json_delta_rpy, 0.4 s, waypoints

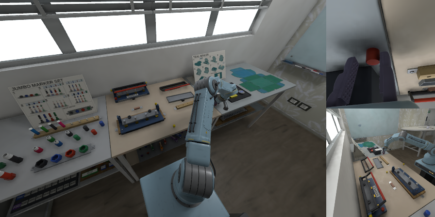R 462 -534 22, 30 -1 -95, 0 100 -1, 33. Head -23 46. Camera 14 152 669, 64 -28 -72, -40 -92 0

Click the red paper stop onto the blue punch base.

{"arm": {"position": {"x": 0.3, "y": -0.2, "z": -1.9}, "rotation": {"roll": 0.0, "pitch": 0.0, "yaw": 0.2}, "grip": 0.11}, "head": {"pan": 0.1, "tilt": 0.0}}
